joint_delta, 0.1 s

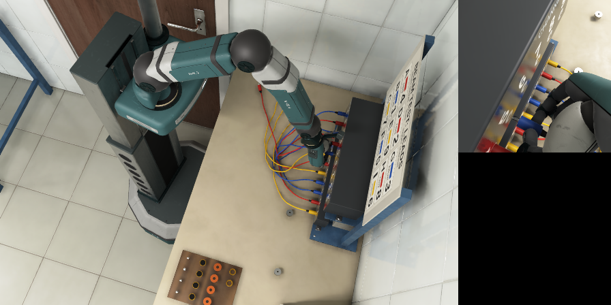R joints -13 48 107 7 106, 601 154 1042, 28 66 -70, 15 -75 -64, 2, tips 19 34 106, 18 57 108, 6 46 62. Torso joints 877. Base. Camera 575 -499 2420, -18 33 -93, 88 47 -1

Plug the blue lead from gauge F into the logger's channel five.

R501505488507499498t501507497i501493496m500500500
